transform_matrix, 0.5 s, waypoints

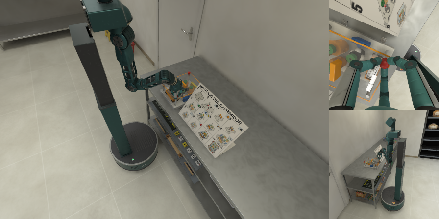R 362 -174 134, 15 -2 -99, -99 5 -15, 16, tips 0 -16 152, 14 8 152, -14 8 152. Base. Camera -99 -847 1005, 29 54 -79, 90 -44 3
matrix: -0.056 -0.988 0.146 0.362 -0.998 0.054 -0.021 -0.174 0.013 -0.147 -0.989 0.134; gripper: 0.016; thumb: 0.000 -0.016 0.152; index: 0.014 0.008 0.152; middle: -0.014 0.008 0.152
base: 0.000 0.000 0.000

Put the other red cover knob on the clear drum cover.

matrix: -0.056 -0.988 0.145 0.362 -0.998 0.054 -0.021 -0.174 0.013 -0.146 -0.989 0.128; gripper: 0.018; thumb: 0.000 -0.017 0.152; index: 0.015 0.008 0.152; middle: -0.015 0.008 0.152
base: 0.000 0.000 0.001
